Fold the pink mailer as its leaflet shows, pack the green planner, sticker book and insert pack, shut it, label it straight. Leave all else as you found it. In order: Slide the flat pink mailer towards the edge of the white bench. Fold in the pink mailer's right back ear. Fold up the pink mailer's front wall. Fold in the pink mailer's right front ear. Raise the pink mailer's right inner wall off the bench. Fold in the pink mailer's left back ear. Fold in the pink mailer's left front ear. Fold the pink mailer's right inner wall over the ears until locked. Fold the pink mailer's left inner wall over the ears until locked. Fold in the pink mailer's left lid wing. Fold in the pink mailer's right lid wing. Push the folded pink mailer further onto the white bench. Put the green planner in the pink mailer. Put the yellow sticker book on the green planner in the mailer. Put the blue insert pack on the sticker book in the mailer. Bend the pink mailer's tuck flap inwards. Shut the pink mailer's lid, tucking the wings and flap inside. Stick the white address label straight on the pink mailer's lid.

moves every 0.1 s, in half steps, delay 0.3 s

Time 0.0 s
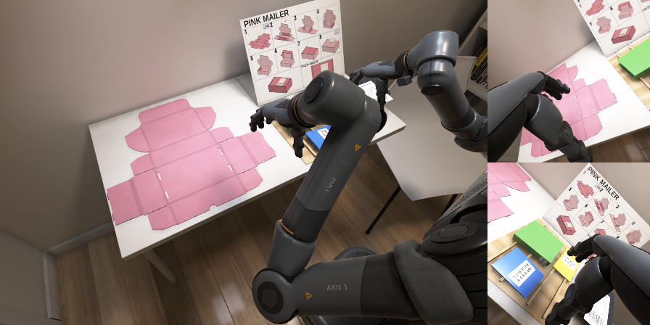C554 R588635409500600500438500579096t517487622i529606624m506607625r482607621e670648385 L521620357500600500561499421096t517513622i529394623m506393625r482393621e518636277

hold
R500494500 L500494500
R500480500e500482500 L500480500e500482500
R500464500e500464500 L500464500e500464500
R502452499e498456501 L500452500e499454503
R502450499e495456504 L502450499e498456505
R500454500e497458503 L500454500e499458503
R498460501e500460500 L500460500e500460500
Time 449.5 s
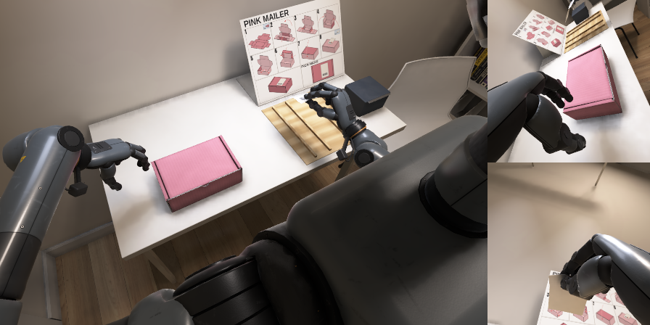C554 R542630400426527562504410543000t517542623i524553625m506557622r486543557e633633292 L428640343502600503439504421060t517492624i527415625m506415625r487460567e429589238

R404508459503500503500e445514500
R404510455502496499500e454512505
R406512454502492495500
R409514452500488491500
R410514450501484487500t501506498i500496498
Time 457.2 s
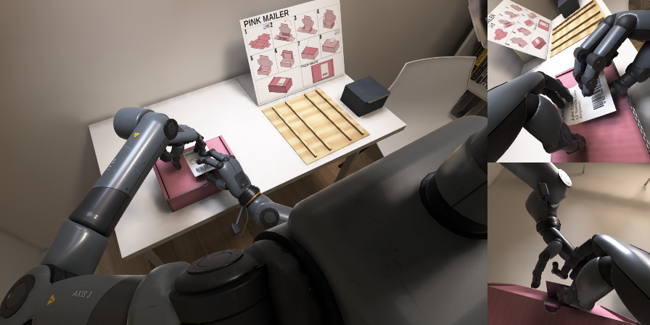C554 R471651356419532550491410543023t516525623i525564625m506564625r487541565e597645298 L459657368496600496434494425059t517492624i527415625m506416624r487460567e432605266

R527482462t503506500 L497510499
R545480474t502505500
R562480493e562488486 L499508498m500496501
R578476508t500502500 L500500496
R584476513 L505490491m500498501
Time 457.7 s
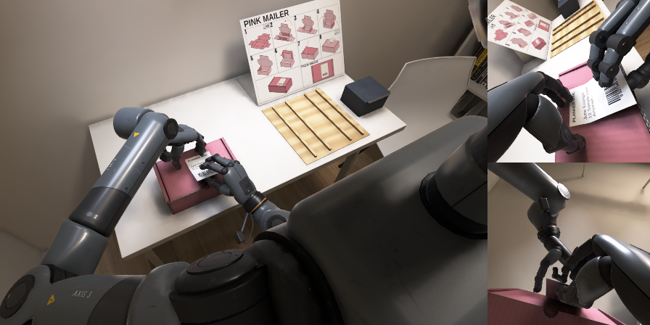C554 R475648349419532550491410543020t518528624i525564625m506564624r487540566e602644292 L459656368496600496434494425061t517492624i527415625m506413625r487460567e432605266

R570478511503500501500t499501499 L514484477m500499500
R551484506 L519482463m500503499
R526492504t499500500 L517498464m500504499
R507498501t499499500 L511516476m500504499
L508524488
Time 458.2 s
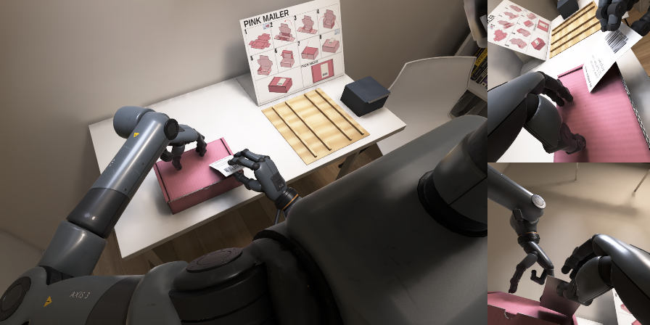C554 R495643350419532549490410543016t518531624i525564625m506564624r487540566e620639289 L460655366496600495434493425062t517492624i527415625m506410626r487460567e431604264

Rt499499500 L504520494
Rt499499500 L501510497
Rt499499500 L501506497
Rt499499500 L500496496
L504486489m500499501
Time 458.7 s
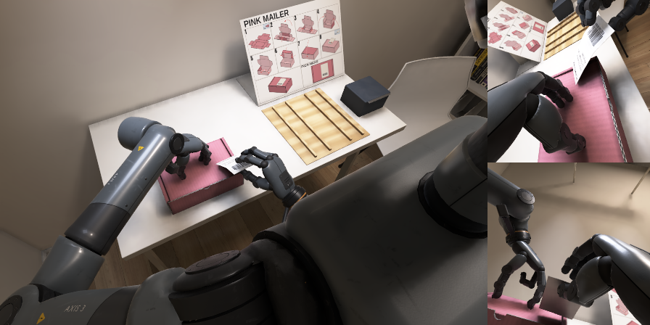C554 R498642350419532550491410542017t517530623i525564625m506564624r487540566e623637289 L463657360496600495434494425060t517492624i527415625m506415624r487460567e431604259

L510480478
L518484466
L519498468
Rt501499501 L514514477
L507522486
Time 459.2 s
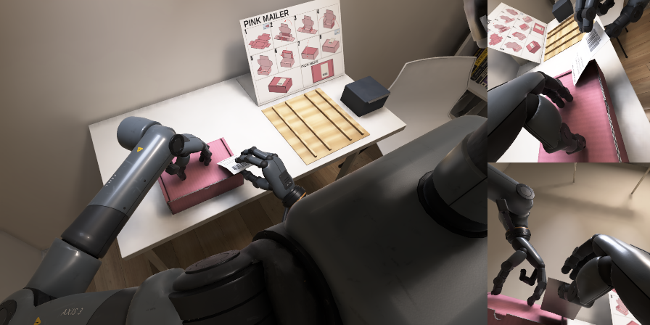C554 R498642350419532550491410542018t516529623i525564625m506564624r487540566e623637289 L464655358496600495434493425060t517492624i527415625m506414625r487460567e430603257

L504520494
L502510499
Rt500501500
Rt500501499
hold
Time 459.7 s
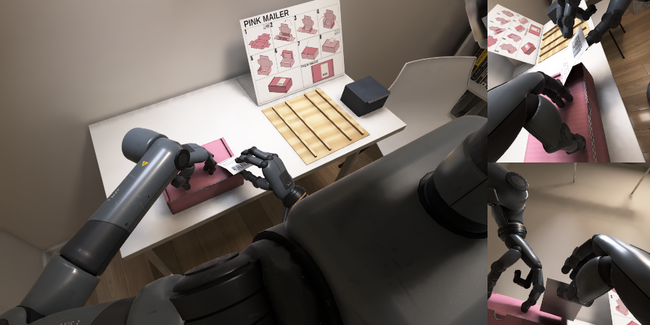C554 R498642350419532550491410542019t517528624i525564625m506564624r487540566e623637289 L468657352496600495434493425060t517492624i527415625m506415624r487460567e431603252

Rt500501499
hold
hold
hold
L499510498
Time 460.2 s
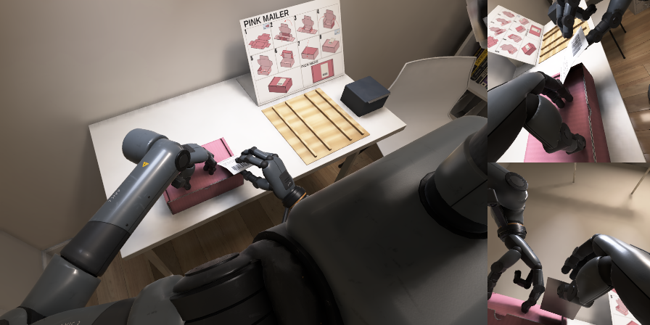C554 R498642350419532550491410542018t517530623i525564625m506564624r487540566e623637289 L468657352496600495434494425060t517492624i527415625m506415624r487460567e431603252

L499512498
L499512498
Rt500499501 L499512498m500498501
hold
hold
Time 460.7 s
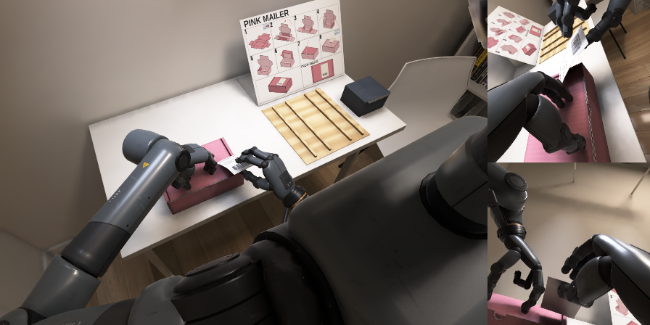C554 R498641350419531550491410542017t517530623i525564625m506564624r487540566e623637289 L468657352496600496434494425060t517492624i527415625m506416624r487460567e431603252

Lm500497501
hold
Lm500496502
R502498504t500499500i500502500m500502500 L499510498
R517492510t500492499i501507500m500508500 L499500498
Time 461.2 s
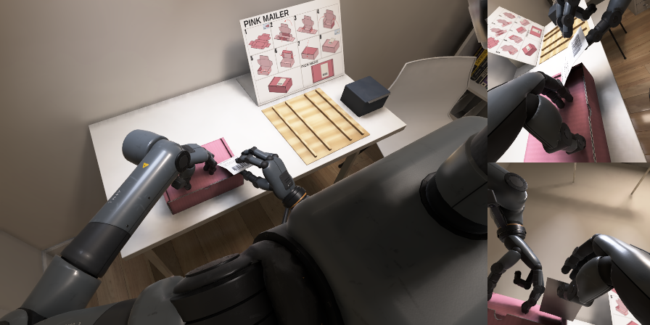C554 R498642350419532550491410542018t517529624i525564625m506564624r487540566e623637289 L468657352496600496434495425059t517492624i527415625m506416624r487460567e431603252

R532488519t500485499i501513500m500513500 L497488497
R541484524t500481499i501513500m500514500 L487472495498500501500m500496501
R539484520t500483499i501509500 L469460494502498499500m500500499
R524488511t500488499 L442464486503498497500m500502499
Rt500494499 L420470481503496497500m500503499
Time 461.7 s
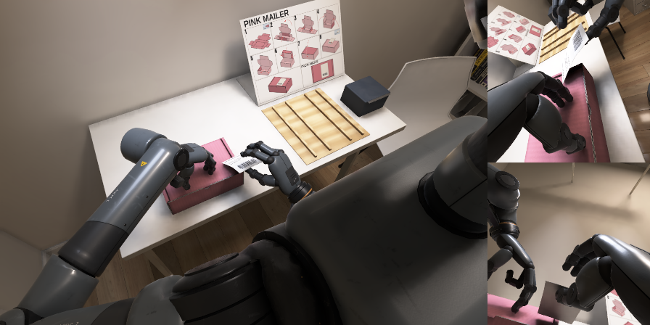C554 R502640353419532550491410542038t517519623i526574625m506574625r487540566e626636289 L467656352496600495434494425061t517492624i527415625m506413626r487460567e430603252

Rt500499500 L407474477505494496500
Rt500502500 L405476478505496496500
Rt500504500 L405474478505496496500
Rt500504500 L410474478505496496500
Rt500504501 L427480482503496497500
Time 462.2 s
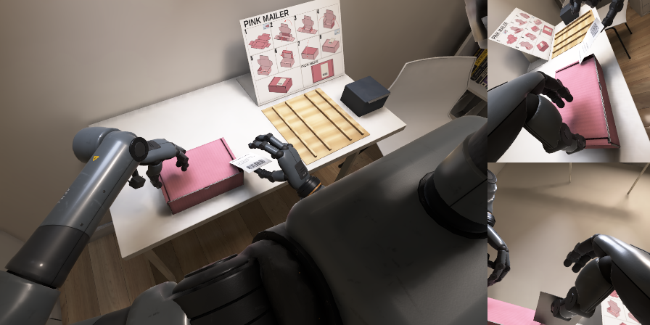C554 R507638355419532550491410543058t517505623i527580625m506580625r487540566e630634289 L448647347499600499437499423060t517492624i527415625m506415625r487460567e428593244

Rt500504501 L447486488503496497500
Rt500504501 L471492493
Rt500504501
hold
hold
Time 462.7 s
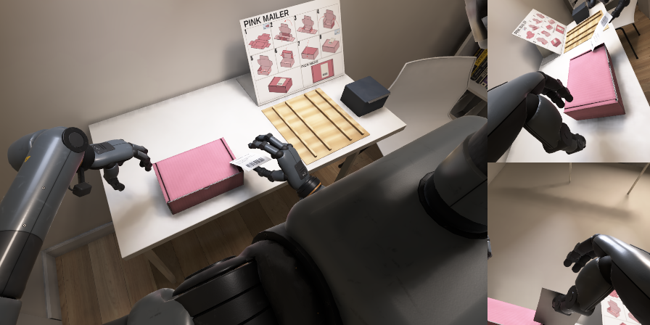C554 R507638355419532550491410542052t517511623i527580625m506580625r487540566e630634289 L428641343503600503439504421060t517492624i527415625m506415625r487460567e429588238

hold
Ri500497500m500497500
Rt500499500i500495500m500495500
Ri499495500m500495500
Rt500499499i499494500m500495500
Ri499494500m500495500
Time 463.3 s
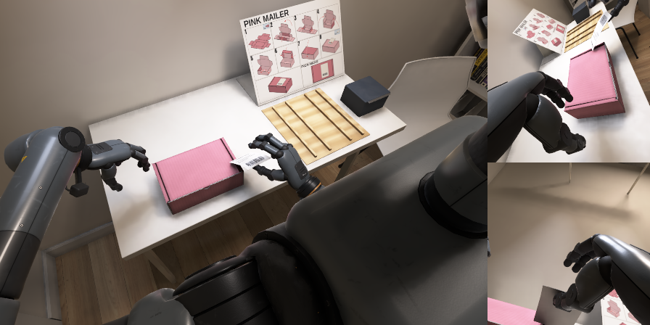C554 R507638355419532550491410543048t517515624i526579625m506580625r487540566e630634289 L428641343502600503439504421060t517492624i527415625m506415625r487460567e429588238

Ri499494500m500495500
Ri499494500m500495500
Ri499494500m500495500
Ri499494499m500495500
Ri499493499m500495500
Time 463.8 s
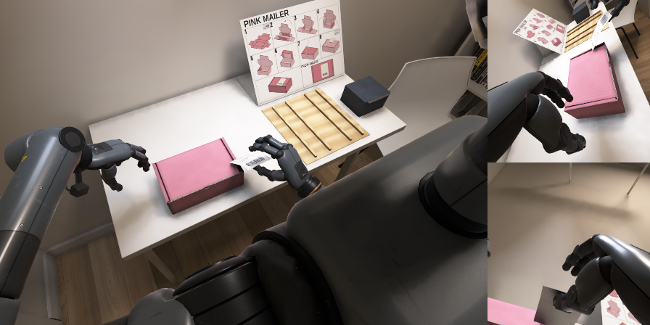C554 R507638355419532550491410543040t517514623i526570625m506572625r487540566e630634289 L428641343502600503439504421060t517492624i527415625m506415625r487460567e429588238

Ri499494500m500495500
Rm500495500
Ri500496500m500495500
Ri499494500m500495500
Rm500495500
